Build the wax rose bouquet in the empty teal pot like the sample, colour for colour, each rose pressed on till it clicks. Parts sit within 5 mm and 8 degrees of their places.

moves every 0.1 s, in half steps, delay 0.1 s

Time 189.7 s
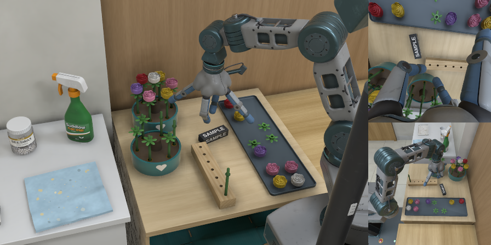C539 R525724539499600500460500408028t500476658i624500638m500523658r376500638e584638503

R549516531500538500500
R549516531499538497500
R549518531499538497500
R549518531500538500500
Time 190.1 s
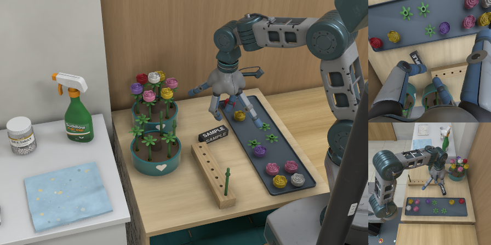C539 R536727546500600500435500424028t500476658i624500638m500523658r376500638e590637505

R552518531500538500500
R551518532500538500500
R551520532500536500500
R551522532500536500500
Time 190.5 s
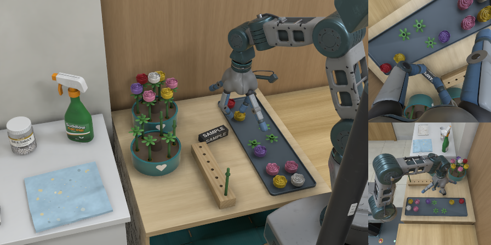C539 R547731553500600500416500445028t500476658i624500638m500523658r376500638e594637507

R553522532500538500500
R552524534500538500500
R554526535501538498500
R556528536501538498500
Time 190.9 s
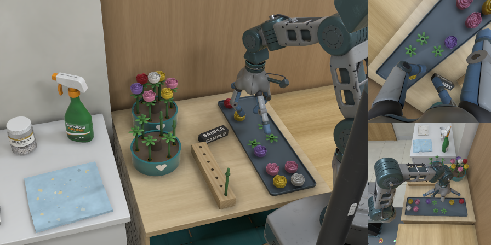C539 R558736560500600499404500471028t500476658i624500638m500523658r376500638e598638510

R558532535500538500500
R558536535502534501500
R547538530502522501500
R531536522
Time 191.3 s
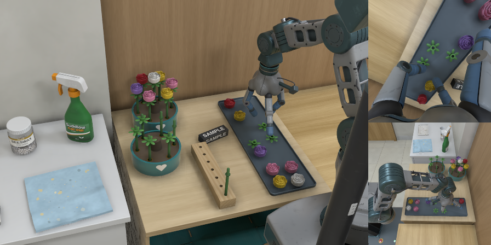C539 R570744567500600500400500497028t500476658i624500638m500523658r376500638e602640515

R515522510
R505506503
hold
hold
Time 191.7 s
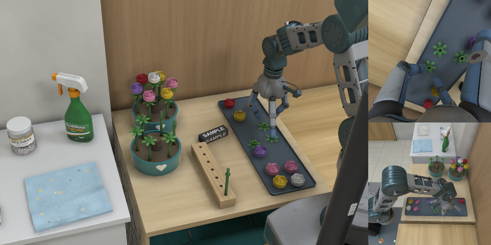C539 R573748569499600500400499498028t500476658i624500638m500523658r376500638e603641518

R500516500500498500500
R500532500500496500500
R499538502
R500536500e494518515
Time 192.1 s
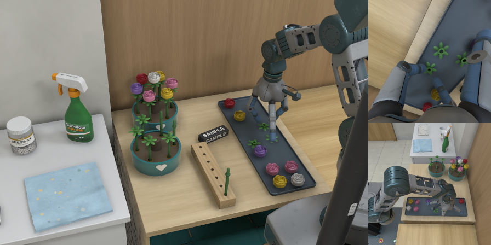C539 R573752570500600500400500496028t500476658i624500638m500523658r376500638e602643519

R500528500e498516511
R500516500
R500508500
hold
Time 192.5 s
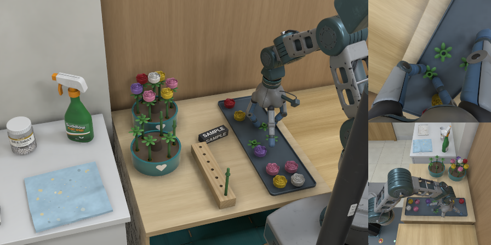C539 R573757570500600500400500496028t500476658i624500638m500523658r376500638e601646522

R500502500
hold
hold
Rt500511500m500489500
Rt500503499i499500501m500495498
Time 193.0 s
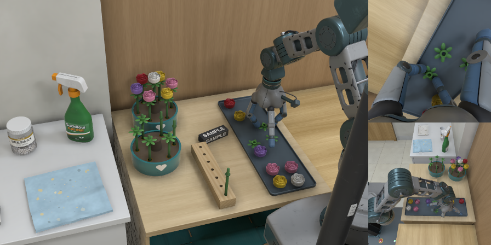C539 R573757570500600500400500497027t500477658i624500638m500523658r376500638e601646522

Rt500505498i496500504m500492497r504500503
Rt500505498i494500505m500493497r506500505
Ri494500505r507500506
Ri494500505r507500505
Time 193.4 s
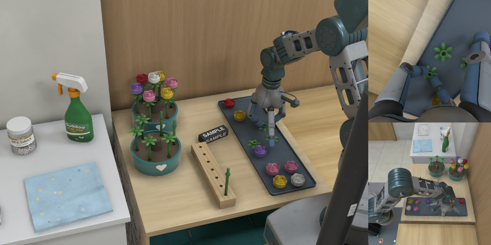C539 R573758570500600500400500496014t500483656i621500641m500516656r380500641e601646522

Ri493500505r507500505
Rr507500505
Rr506500504
R500490500i496500503r505500503
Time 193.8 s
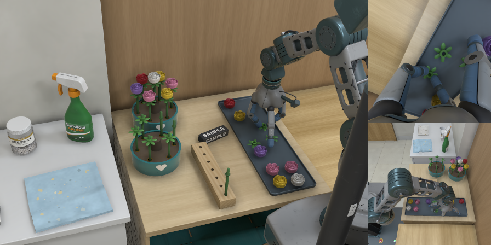C539 R573757570499600500400500496013t500484657i612500648m500516657r389500648e601646522

R500470500i495500503
R487450494t500502499i497500502m500495498r501500501
R465440483500502500500r499500500
R442440472498506499500
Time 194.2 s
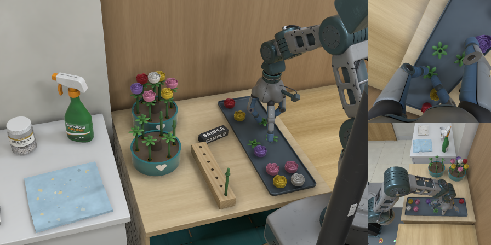C539 R573752569499600500400499497013t500484657i608500650m500516657r392500650e602643519

R426444466498508499500t500503499m500495498
R418448461500510500500i499500500
R415452458500510500500
R415456458500512500500t500503498
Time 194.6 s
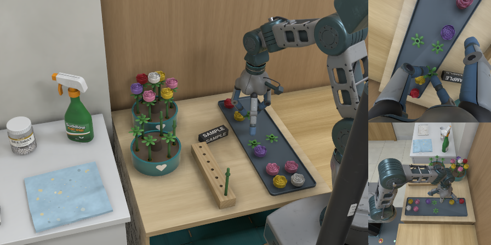C539 R556738561500600500400500503013t500484657i608500650m500516657r391500650e597639512

R413458460498512499500
R415460458498512499500
R413462457500512500500
R413464457500510500500
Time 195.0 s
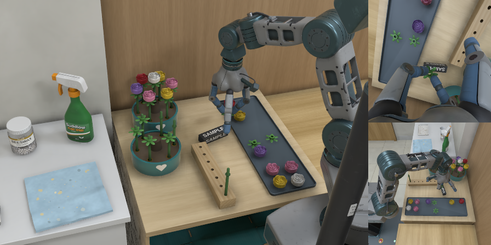C539 R537729552500600500401500512013t500484657i607500650m500516657r391500650e588638508

R410464458499510502500
R410468458499510502500
R410470458500510500500
R409474456500510500500
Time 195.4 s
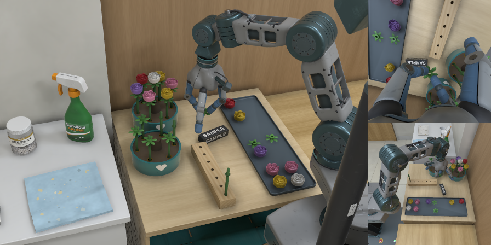C539 R518721542500600500402500520013t500484657i607500650m500516657r391500650e578638504

R409480456500510500500
R424490462
R446504473
R469510486e482514502
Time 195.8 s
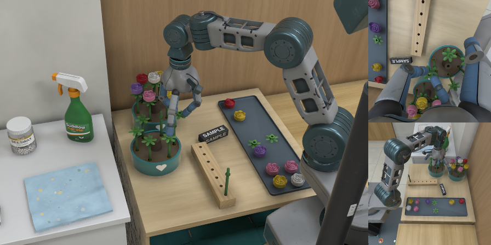C539 R500718534501600500403501526013t500484657i607500650m500516657r391500650e564641502

hold
R500502500499502502500
hold
hold
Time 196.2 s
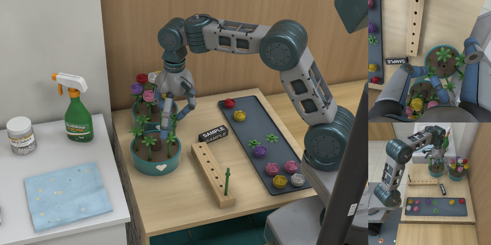C539 R497719532500600500403500526013t500484657i607500650m500516657r391500650e562643502

hold
R500502500
R500504500
R500506500
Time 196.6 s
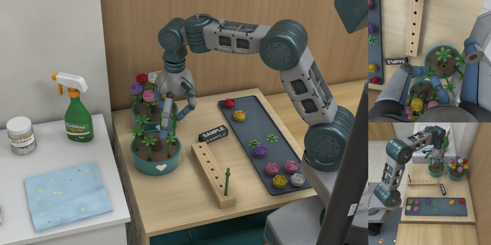C539 R497720532500600500404500527013t500484657i607500650m500516657r391500650e562643502

R500510500
R501512498
R500510500
R500510500
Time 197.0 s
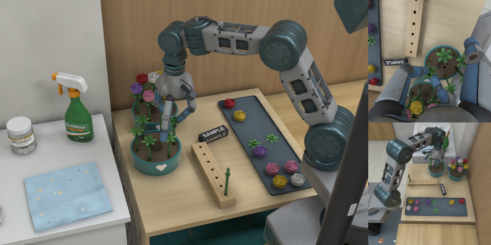C539 R498721532500600500404500526013t500484657i607500650m500516657r391500650e562643502

R500512500
R502512501
R502510501
R500510500
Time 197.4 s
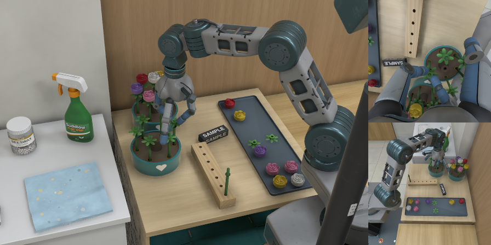C539 R498724532500600500404500526013t500484657i607500650m500516657r391500650e561644503

R500512500
R500512500
R502508501
R500504500
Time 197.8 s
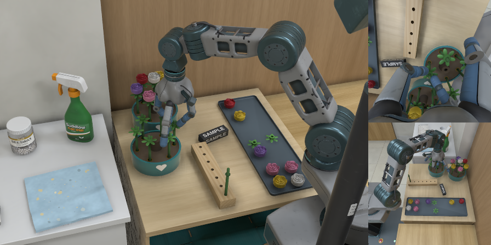C539 R498726532500600500404500526013t500484657i607500650m500516657r391500650e561644503

hold
hold
Rt500502499i501500500m500496498r498500499
Rt500498500i507500496m500500499r493500495
Rt500494501i512500492m500506500r487500490
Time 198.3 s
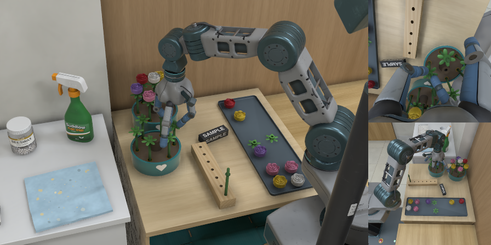C539 R497727532500600500404500526013t500484657i608500650m500516657r390500649e561644503

Rt500493501i514500490m500508501r488500490
Ri511500491r491500492
Rt500498500
Rr498500498
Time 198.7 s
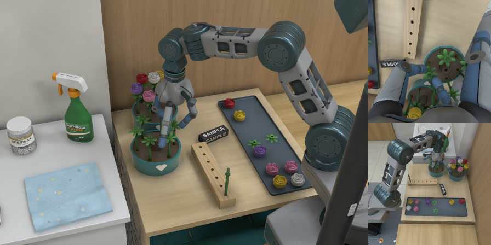C539 R498727532500600500404500526027t500477658i623500640m500523658r377500639e561644503

Ri501500499
hold
hold
hold
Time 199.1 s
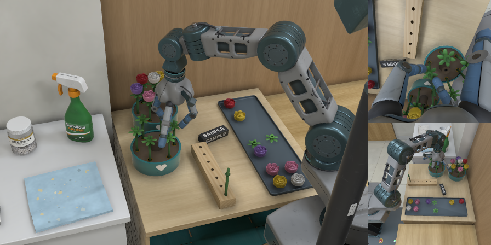C539 R497727532500600500404500526028t500477657i624500638m500523658r376500638e561644503

hold
hold
hold
R500490500
R500478500
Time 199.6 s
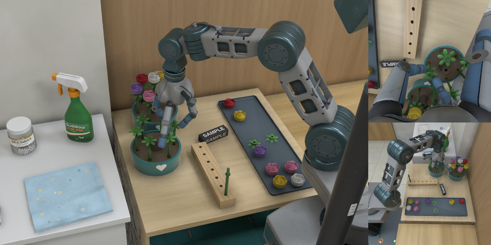C539 R497727532500600500404500526028t500477657i624500638m500523658r376500638e561644503

R500468500
R506462502
R532462507500498500500
R560466515
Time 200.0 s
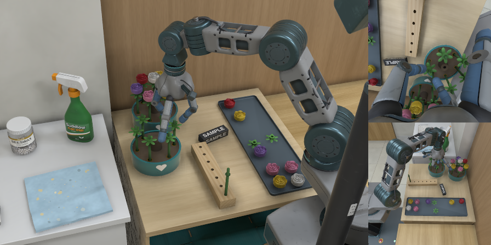C539 R498721533500600500404500526028t500477657i624500638m500523658r376500638e562643502

R583484523500498500500
R594506526
R598520526500498500500
R598524526500496500500
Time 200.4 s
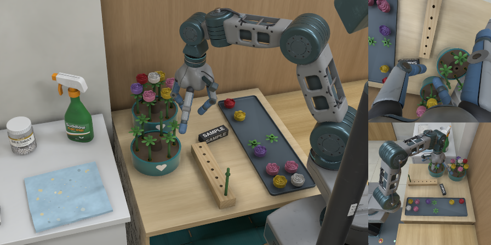C539 R514717537499600500403499525028t500477657i624500638m500523658r376500638e576638502

R597528525
R596532527499496497500
R596534527
R594536526500496500500
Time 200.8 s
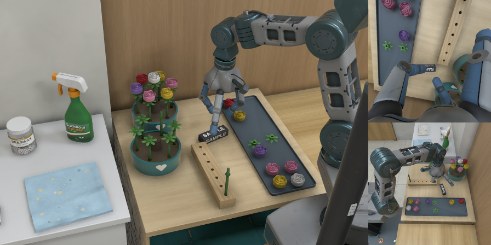C539 R535724543500600500402500522028t500477657i624500638m500523658r376500638e590635502

R592538525
R592540525500498500500
R591542526501498498500
R589546525501496498500
